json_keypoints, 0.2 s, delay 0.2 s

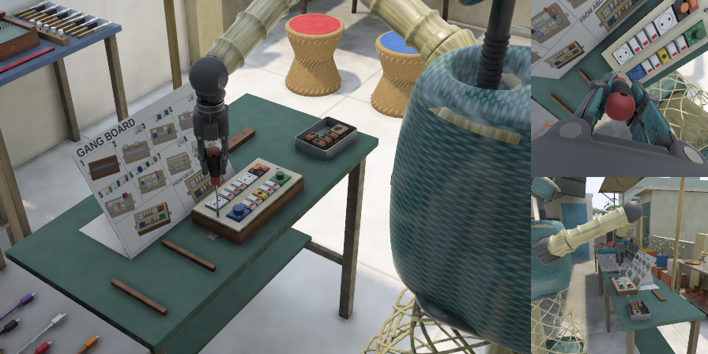R 623 72 1012, 1 1 -100, -87 -48 -1, 30. Base. Camera -110 1146 1905, 39 -71 -59, -88 -47 -2
{"arm": {"points": [622.1, 71.1, 1132.5, 644.9, 84.4, 1012.7, 600.9, 60.0, 1012.2]}, "base": [0.0, 0.0, 0.000]}

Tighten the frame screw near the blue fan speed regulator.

{"arm": {"points": [621.4, 72.3, 1130.3, 631.4, 69.7, 1010.3, 612.0, 74.5, 1010.2]}}
